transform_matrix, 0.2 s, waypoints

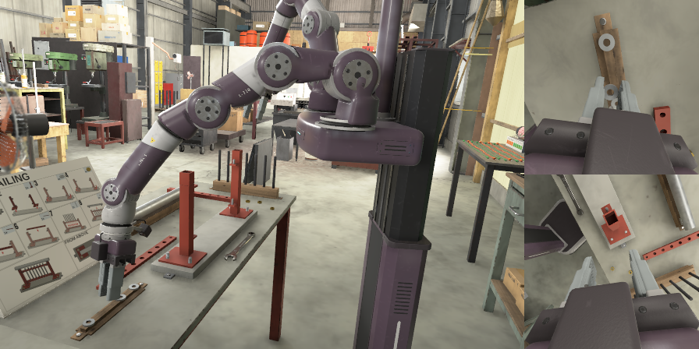R 300 -409 393, 18 29 -94, 85 -53 0, 50. L 557 286 51, 6 23 -97, 80 -59 -9, 23. Base. Camera 214 1034 527, 3 -97 -24, -100 -4 5
right matrix: 0.495 0.850 0.180 0.300 0.799 -0.527 0.290 -0.409 0.342 0.001 -0.940 0.393; gripper: 0.050
left matrix: 0.595 0.802 0.056 0.557 0.774 -0.590 0.229 0.286 0.217 -0.093 -0.972 0.051; gripper: 0.023
base: 0.000 0.000 0.000

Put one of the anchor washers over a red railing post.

right matrix: 0.495 0.850 0.180 0.300 0.799 -0.527 0.290 -0.409 0.341 0.001 -0.940 0.393
left matrix: 0.822 0.569 0.028 0.550 0.556 -0.811 0.182 0.262 0.127 -0.134 -0.983 0.059; gripper: 0.000
